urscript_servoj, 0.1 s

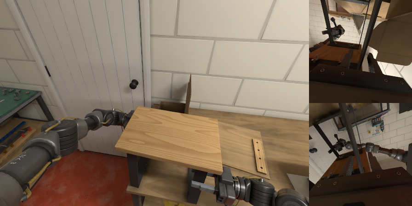R joints 40 50 -79 108 -5 29 52, 424 -77 193, 7 100 0, -99 7 9, 44. L joints 64 22 -89 34 -15 82 44, 648 130 194, -8 -100 2, 99 -8 9, 44. Torso joints 863. Base. Camera 136 16 723, 78 14 -60, 18 -98 0
servoj([0.7067, 0.8691, -1.3747, 1.8925, -0.0850, 0.5009, 0.9001]) # right
rq_move(153) # right
servoj([1.1206, 0.3844, -1.5528, 0.6018, -0.2683, 1.4287, 0.7735]) # left
rq_move(153) # left
set_torso([0.863])
set_base([0.000, 0.000, 0.0000])

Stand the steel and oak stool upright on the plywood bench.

servoj([0.6902, 0.9248, -1.3680, 1.8786, -0.0832, 0.5701, 0.8929]) # right
servoj([1.1245, 0.3709, -1.5953, 0.4772, -0.2401, 1.5388, 0.7879]) # left
set_base([0.000, 0.000, 0.0001])
